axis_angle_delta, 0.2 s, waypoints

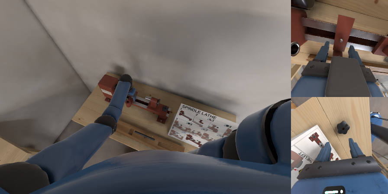R 66 -483 836, 0 11 -99, -71 70 8, 58. L 583 40 892, 1 -1 -100, -49 -87 1, 64. Base. Camera 97 -10 1718, 50 -7 -86, -14 -99 0

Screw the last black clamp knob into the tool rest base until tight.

right position: -2.7 -0.5 -0.1; rotation: -0.99 -0.03 -0.12 4.3
left position: -0.8 1.3 3.9; rotation: -0.52 -0.08 0.85 3.0
base: 0.0 0.0 0.0
